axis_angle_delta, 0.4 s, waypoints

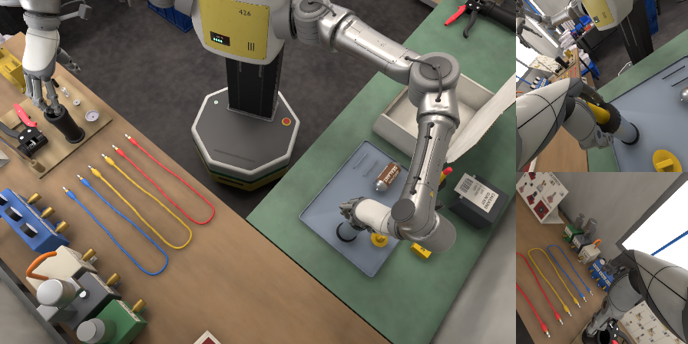R 542 -280 357, 0 0 -100, 100 0 0, 104, tips 9 -10 133, 25 112 135, 7 113 135, -11 113 131. L 573 508 155, -1 -1 -100, 35 93 -1, 53, tips 13 -16 134, 26 -86 136, 6 -84 134, -11 -46 60. Base. Camera 914 295 1057, -40 -9 -91, -29 96 3

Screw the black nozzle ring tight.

right position: 0.0 0.1 0.1; rotation: 0.06 -1.00 -0.03 0.1
left position: 0.0 0.1 4.1; rotation: 0.25 -0.13 -0.96 1.8; gripper: 6.1; thumb: -0.1 0.6 0.0; index: 0.0 -0.4 -0.1; middle: 0.0 -0.4 0.0; ring: 0.0 0.0 0.0
base: 0.0 0.0 0.0
